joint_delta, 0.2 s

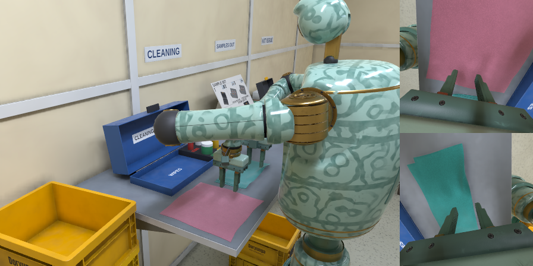R joints 86 46 -108 133 -139 92 -28, 315 -169 59, 2 0 -100, -100 -1 -2, 41. L joints 88 23 -108 123 -136 91 -13, 318 60 58, 3 -1 -100, 100 1 3, 41. Torso joints 386. Base. Camera -111 943 587, 50 -80 -32, -85 -53 0

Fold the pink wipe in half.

R493388529446518528539507 L522605480541513478444507 B500500500
